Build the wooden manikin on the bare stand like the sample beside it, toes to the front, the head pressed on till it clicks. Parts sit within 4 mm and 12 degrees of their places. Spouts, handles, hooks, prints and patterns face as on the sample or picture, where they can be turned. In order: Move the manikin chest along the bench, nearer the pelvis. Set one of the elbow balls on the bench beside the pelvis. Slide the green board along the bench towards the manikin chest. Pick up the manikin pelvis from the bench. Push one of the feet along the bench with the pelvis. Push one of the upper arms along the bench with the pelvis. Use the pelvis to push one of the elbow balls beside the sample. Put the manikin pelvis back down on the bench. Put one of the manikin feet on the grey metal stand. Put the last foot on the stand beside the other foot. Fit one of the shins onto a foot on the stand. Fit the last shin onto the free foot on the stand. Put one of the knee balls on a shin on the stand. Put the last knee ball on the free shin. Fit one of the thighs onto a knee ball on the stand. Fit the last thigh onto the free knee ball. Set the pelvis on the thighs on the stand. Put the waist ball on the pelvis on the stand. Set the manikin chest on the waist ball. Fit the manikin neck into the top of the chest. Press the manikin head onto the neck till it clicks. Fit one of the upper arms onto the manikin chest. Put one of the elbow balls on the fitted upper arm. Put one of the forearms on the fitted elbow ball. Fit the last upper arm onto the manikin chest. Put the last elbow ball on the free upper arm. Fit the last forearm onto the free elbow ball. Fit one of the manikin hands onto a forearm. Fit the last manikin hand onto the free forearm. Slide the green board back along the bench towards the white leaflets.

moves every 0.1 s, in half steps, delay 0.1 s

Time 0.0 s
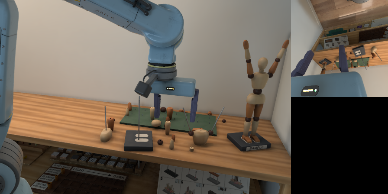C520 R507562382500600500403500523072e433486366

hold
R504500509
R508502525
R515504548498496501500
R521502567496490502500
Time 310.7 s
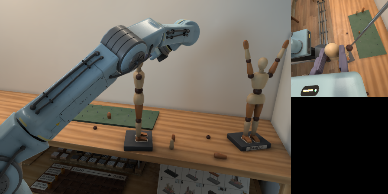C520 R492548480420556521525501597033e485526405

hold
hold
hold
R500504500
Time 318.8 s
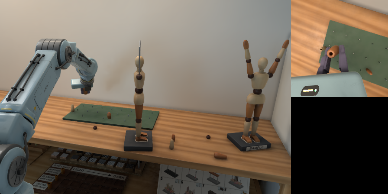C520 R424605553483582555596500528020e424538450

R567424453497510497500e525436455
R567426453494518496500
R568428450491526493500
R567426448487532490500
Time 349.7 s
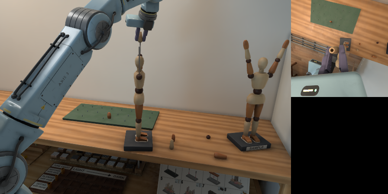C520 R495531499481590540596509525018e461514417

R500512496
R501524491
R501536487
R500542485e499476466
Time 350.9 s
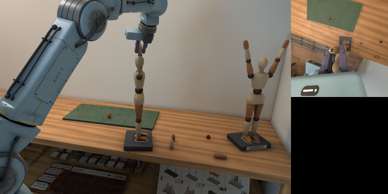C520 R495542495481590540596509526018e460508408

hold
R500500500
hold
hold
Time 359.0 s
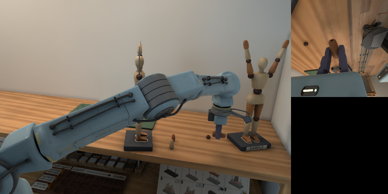C520 R566608447500600500478501402020e506552393

R452396494
R450398495
R448400494501502497500
R446402496502504488500
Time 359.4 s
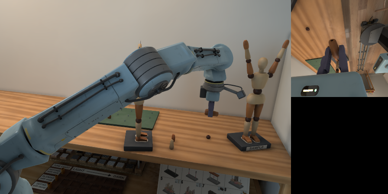C520 R556586446501600500478500402020e499535388

R448402495503506475500e443412456
R452408494502510462500
R454414493502512452500
R453414496503514445500
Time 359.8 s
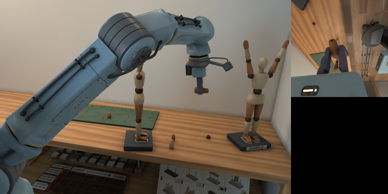C520 R545565445518598501474506404020e487516379

R452414494502514441500
R448412493499514440500e390430489
R443412493496514439500e393442497
R443414493495516440500
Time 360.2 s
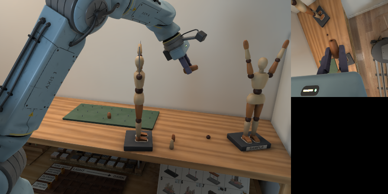C520 R534547443558581498470519407020e464498375

R439416495493516442500
R433418495492516443500
R430422494491514441500
R425430496490514444500
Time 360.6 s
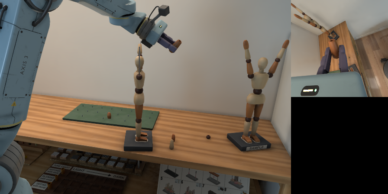C520 R520529442586548487470529409020e443489376

R421440498489514448500
R424462505489512457500
R429490512491510469500
R449518517494506481500e514508529
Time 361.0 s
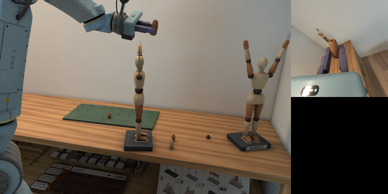C520 R504516441597511477474533409020e433488379

R469540519495504489500
R487544516
R495536513499502498500
R499524509
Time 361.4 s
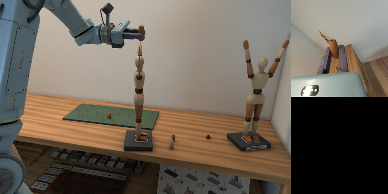C520 R496522445596500474475534409020e436489385

R500516506
R502508504
R500504500
hold
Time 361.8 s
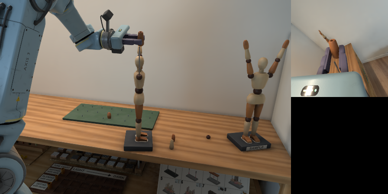C520 R495525446596500473475534409020e438491388

R500500500
hold
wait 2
R499498507497500503500
R497496514494498507500
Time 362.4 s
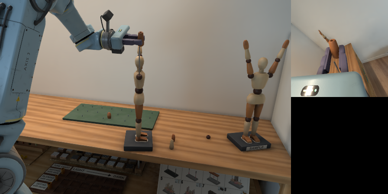C520 R496525446596500473475534409020e438491388

R495498515493498505500
R498500512495498504500
R499504509
R500506504498500501500
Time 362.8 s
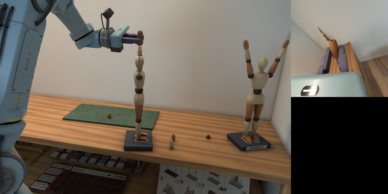C520 R495525449597503474475529408020e438491389

R500508504
R500512504
R500514504
R500514504
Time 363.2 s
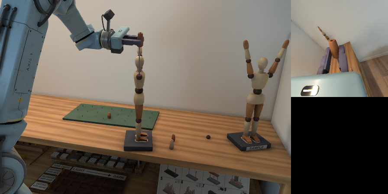C520 R495527450597503474475528408020e439492390

hold
hold
hold
hold
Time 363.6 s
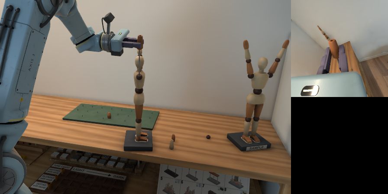C520 R495529451597503474475528408020e440492391

R500510504
R499524509
R501546517e525518529
R500562522e532526541
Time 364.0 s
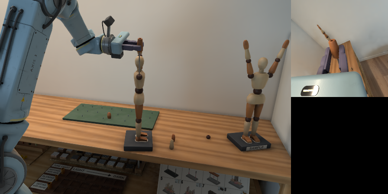C520 R495532452597503474475528408020e441493393

R500572526e531530548
R498572527e528532551
R498564522
R501548517
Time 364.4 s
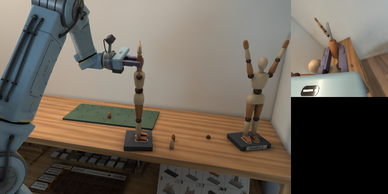C520 R495547457597503474474528408020e447499403

R498532512e500514526
R500520506e493506516
R500512504
R501508502
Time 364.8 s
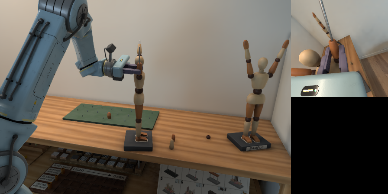C520 R495553460597503474474528408020e448503409

hold
hold
hold
R500502500500500500510
hold
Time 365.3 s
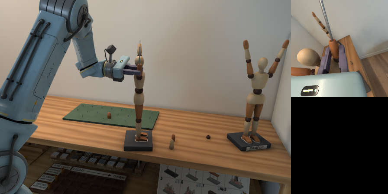C520 R495554460597503474474529408020e448503409

hold
hold
R498498501
R495498498
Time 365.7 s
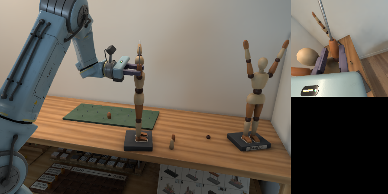C520 R495554460597503474474529408030e448503410

R488496498
R477494501
R467478505
R460454508
